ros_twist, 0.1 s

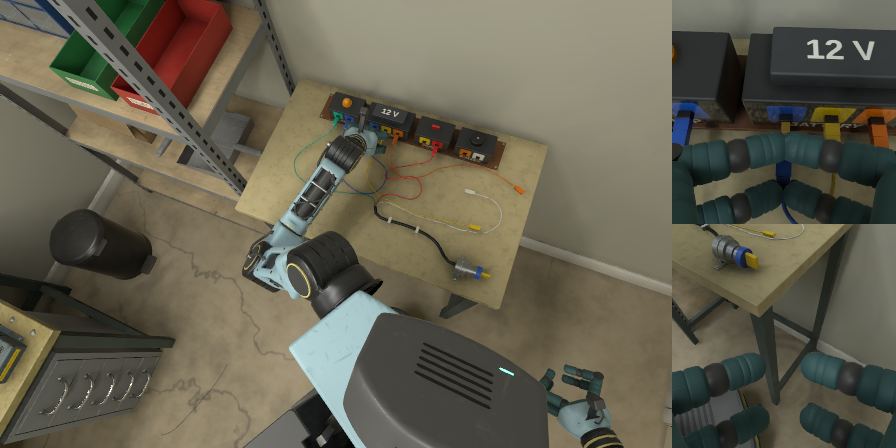R 316 -165 81, 35 74 -57, 91 -42 0, 18, tips 19 -17 109, 19 17 109, -19 17 109, -19 -17 109. L 394 533 40, 59 36 -72, 52 -86 0, 0, tips 19 5 105, 19 -5 105, -19 -8 109, -19 7 109. Base. Camera 73 74 983, 9 32 -94, 79 -61 -13

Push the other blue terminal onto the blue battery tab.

right_twist: {linear: {x: 0.000, y: 0.000, z: 0.000}, angular: {x: 0.00, y: 0.00, z: 0.00}}
right_gripper: {position: 0.018}
right_thumb: {thumb_x: 0.000, thumb_y: 0.000, thumb_z: 0.000}
right_index: {index_x: 0.000, index_y: 0.000, index_z: 0.000}
right_middle: {middle_x: 0.000, middle_y: 0.000, middle_z: 0.000}
right_ring: {ring_x: 0.000, ring_y: 0.000, ring_z: 0.000}
left_twist: {linear: {x: 0.016, y: 0.005, z: 0.004}, angular: {x: 0.00, y: 0.00, z: 0.00}}
left_gripper: {position: 0.000}
left_thumb: {thumb_x: 0.000, thumb_y: 0.027, thumb_z: 0.033}
left_index: {index_x: 0.000, index_y: -0.031, index_z: 0.051}
left_middle: {middle_x: 0.000, middle_y: -0.025, middle_z: 0.045}
left_ring: {ring_x: 0.000, ring_y: 0.024, ring_z: 0.045}
cmd_vel: {linear: {x: 0.000, y: 0.000}, angular: {z: 0.00}}
